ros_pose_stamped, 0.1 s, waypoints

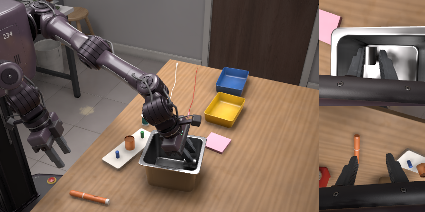R 494 -110 117, 29 17 -94, -50 87 0, 48. L 764 145 72, 31 36 -88, 30 -91 -27, 24. Camera 1172 -578 842, -47 66 -58, 82 58 -1
right_pose: {position: {x: 0.4940, y: -0.1097, z: 0.1173}, orientation: {x: -0.254, y: 0.952, z: 0.046, w: 0.167}}
right_gripper: {position: 0.0481}
left_pose: {position: {x: 0.7638, y: 0.1447, z: 0.0718}, orientation: {x: -0.961, y: -0.128, z: -0.181, w: 0.165}}
left_gripper: {position: 0.0244}

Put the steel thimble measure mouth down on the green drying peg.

right_pose: {position: {x: 0.4943, y: -0.1097, z: 0.1171}, orientation: {x: -0.253, y: 0.952, z: 0.043, w: 0.167}}
left_pose: {position: {x: 0.7659, y: 0.1554, z: 0.0491}, orientation: {x: -0.959, y: -0.143, z: -0.178, w: 0.168}}
